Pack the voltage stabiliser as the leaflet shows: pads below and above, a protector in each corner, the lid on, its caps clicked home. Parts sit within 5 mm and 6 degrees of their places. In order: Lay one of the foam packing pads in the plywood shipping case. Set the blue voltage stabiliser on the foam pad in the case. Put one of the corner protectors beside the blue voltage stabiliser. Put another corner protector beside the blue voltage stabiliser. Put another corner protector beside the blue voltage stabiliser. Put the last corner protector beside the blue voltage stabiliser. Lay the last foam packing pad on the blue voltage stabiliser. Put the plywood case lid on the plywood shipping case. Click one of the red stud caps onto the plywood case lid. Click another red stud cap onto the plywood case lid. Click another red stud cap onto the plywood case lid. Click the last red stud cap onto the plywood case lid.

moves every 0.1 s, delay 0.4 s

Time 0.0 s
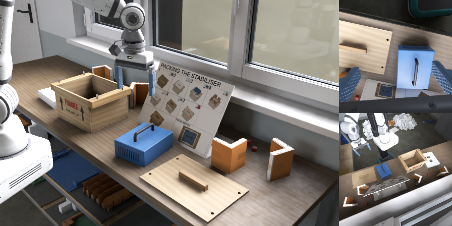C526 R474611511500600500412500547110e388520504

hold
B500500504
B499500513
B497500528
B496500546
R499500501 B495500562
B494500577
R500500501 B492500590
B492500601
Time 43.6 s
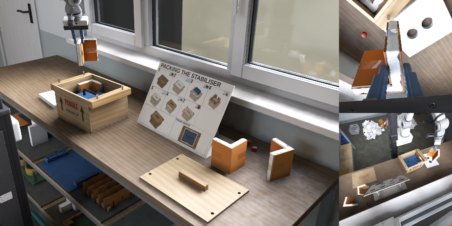C526 R391615667496596529402501481023e331526589

R494502451499481500500
R494505454499481500500
R494509460499482500500
R495513467499483500500
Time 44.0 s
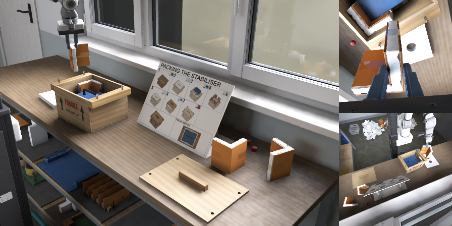C526 R388615645488596527410501456023e326522579

R497515478499487500500
R499514489499491500500
R500509496
R500503499500499500500
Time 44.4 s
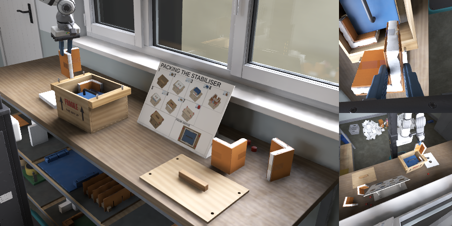C526 R386617627481596522426501433023e324521574

hold
hold
R500510500
R500521500501500501500
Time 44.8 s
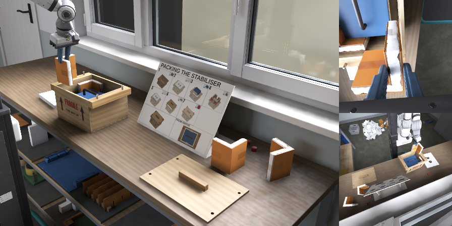C526 R385622622479596519434500425023e326521574

R500528500
R500529500500500501500
R498525500500500502500
R497519500
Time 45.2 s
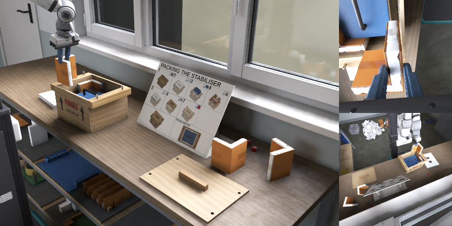C526 R385625622479596520434500425023e328522575

R497514500
R497513500
R498513500
R499513500
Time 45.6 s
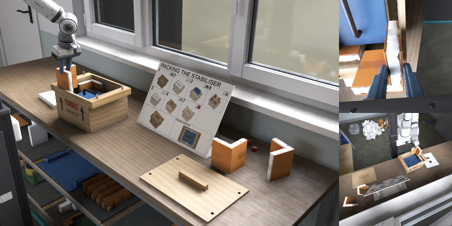C526 R385636622476595520434499425023e334524578

R500515500
R500517500499500499500
R500517500
R499515500500500498500
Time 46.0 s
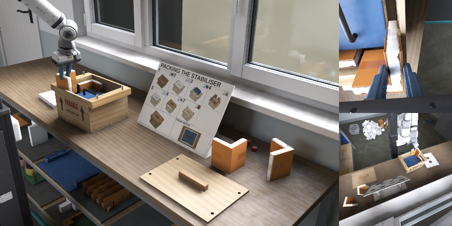C526 R384642622476595520434499425023e336525579

R499510500
hold
hold
hold
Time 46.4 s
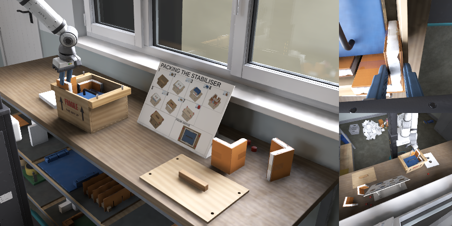C526 R384649622477595520434500425023e340527581

R500499500500500500510
hold
hold
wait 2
R500500500
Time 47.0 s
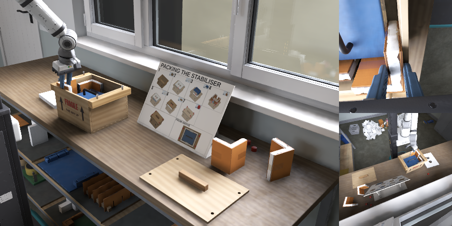C526 R384651622478596520434501425023e340527581

hold
hold
hold
hold
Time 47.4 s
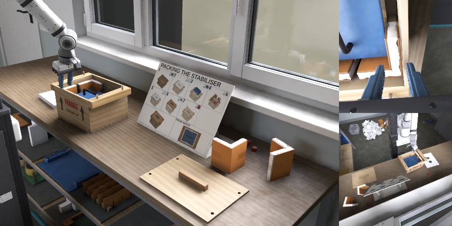C526 R384651622478596520434501425033e340527581

R500490500
R503481500500500500513
R517480499499501498500
R534485500497502497500
R546491500496502496500
R550496500495502496500
R552498500495503495500
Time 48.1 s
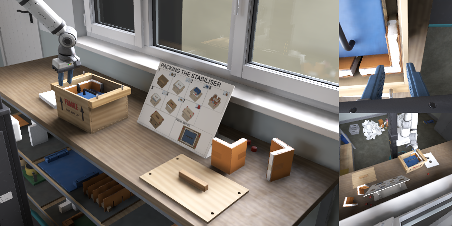C526 R385646622479596520434501425033e338526580

R552498500495503495500
R552497499495503495500
R552497500495503494500
R552498500495503494500
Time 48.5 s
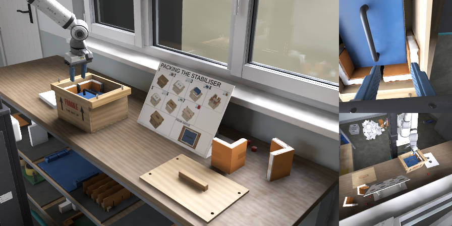C526 R404642622485598515431500427046e347531583

R551498500495503495500
R549498499495502495500
R544498499496502495500
R534498500497502496500
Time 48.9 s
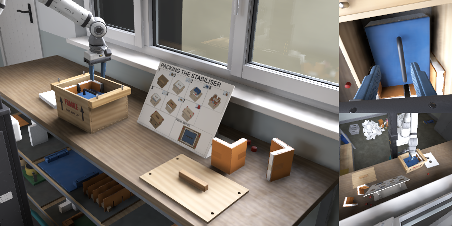C526 R427641622493599508428500431046e358539586

R523498500497501498500
R512499500
R504500501500500499500
hold
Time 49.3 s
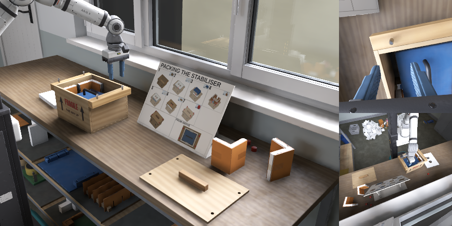C526 R447640622499600502426501433046e368548589

hold
hold
B498500500
B494500500
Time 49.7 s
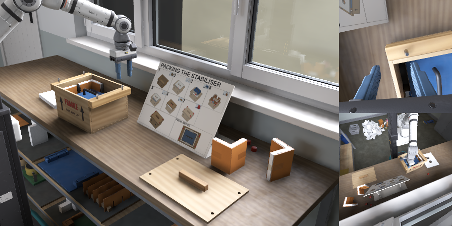C526 R451640622501600500425500434046e370550590

B490500500
B487500500
B483500500
B478500501
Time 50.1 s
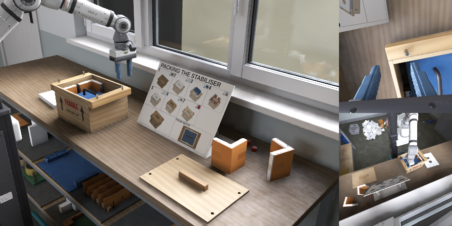C526 R452640622501600500425501434046e371550589

B475500501
B471500501
B467500501
B464500501
